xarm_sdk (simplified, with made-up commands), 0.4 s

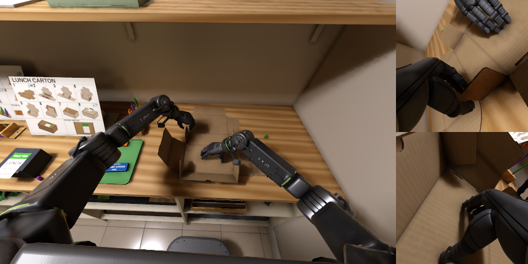R 480 -47 13, 1 2 -100, 18 98 2, 81, tips 13 -7 104, 18 89 104, 3 89 105, -10 90 102, -24 88 86. L 628 91 67, 24 0 -97, 1 100 0, 24, tips 13 -21 104, 17 -58 106, 3 -58 106, -11 -58 102, -24 -60 92. Base. Head 3 50. Camera 129 4 631, 64 3 -77, 5 -100 0
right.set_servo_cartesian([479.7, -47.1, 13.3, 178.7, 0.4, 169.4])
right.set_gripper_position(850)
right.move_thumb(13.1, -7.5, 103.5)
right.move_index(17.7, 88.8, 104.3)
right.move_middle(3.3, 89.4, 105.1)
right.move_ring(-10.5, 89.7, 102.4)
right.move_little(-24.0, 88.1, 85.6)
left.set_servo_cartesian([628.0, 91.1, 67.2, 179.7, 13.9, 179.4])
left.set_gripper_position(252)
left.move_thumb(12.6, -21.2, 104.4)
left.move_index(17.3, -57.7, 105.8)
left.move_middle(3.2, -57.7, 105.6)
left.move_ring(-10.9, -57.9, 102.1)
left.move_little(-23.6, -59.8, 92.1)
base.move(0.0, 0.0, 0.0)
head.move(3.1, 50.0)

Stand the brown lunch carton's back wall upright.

right.set_servo_cartesian([478.0, -49.0, 5.6, 180.1, -0.1, 169.8])
right.set_gripper_position(730)
right.move_thumb(12.3, -5.8, 103.0)
right.move_index(17.8, 89.3, 104.1)
right.move_middle(5.3, 82.4, 108.1)
right.move_ring(-10.5, 89.9, 102.3)
right.move_little(-23.9, 88.4, 85.7)
left.set_servo_cartesian([628.4, 90.9, 57.4, 179.6, 14.0, 179.5])
left.move_thumb(12.7, -21.2, 104.4)
left.move_index(17.7, -58.0, 105.5)
left.move_middle(3.2, -58.4, 105.6)
left.move_ring(-11.0, -58.4, 102.2)
left.move_little(-23.5, -60.2, 92.1)
base.move(0.0, -0.1, 0.0)
